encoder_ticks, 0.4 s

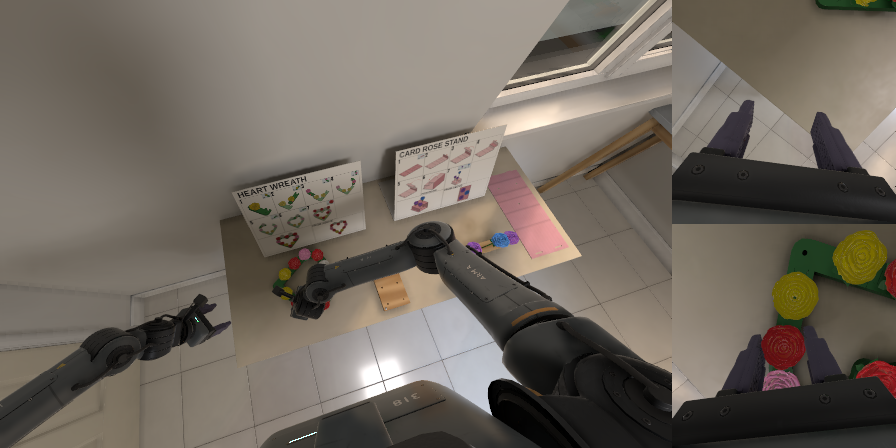R joints 47 8 -104 89 -42 -44 -92, 288 104 39, 15 28 -95, 88 -47 0, 45. L joints 67 78 -118 115 -29 -14 -127, 309 345 108, 15 -25 -96, -87 -50 -1, 66. Torso joints 585. Base. Camera 214 -16 892, 35 -10 -93, -28 -96 0
2588,2140,863,3056,1572,1550,999,45,2812,2935,709,3356,1717,1890,607,66,585,0,0,2048

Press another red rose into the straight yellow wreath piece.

2586,2138,857,3046,1584,1556,991,35,2812,2935,709,3356,1717,1890,607,66,585,0,0,2048
